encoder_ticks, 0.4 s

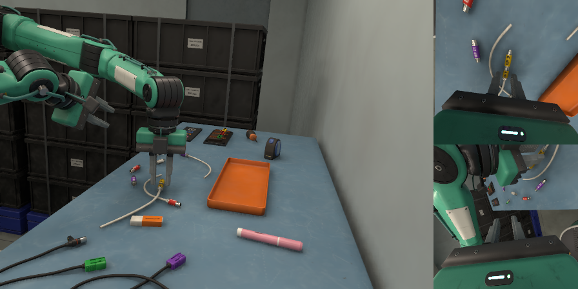R joints 58 45 -59 106 98 -47 -121, 612 -68 171, 22 85 -48, -12 -47 -88, 26. L joints 80 -7 -88 35 82 -84 -34, 748 -58 31, 1 0 -100, 97 23 1, 23. Torso joints 588. Camera 996 -800 349, -15 95 -27, 98 18 8
2711,2559,1374,3254,3159,1518,675,26,2964,1964,1045,2448,2977,1096,1665,23,588

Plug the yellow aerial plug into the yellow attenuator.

2712,2559,1375,3254,3159,1518,675,26,3032,2053,1051,2589,3020,1036,1713,23,588
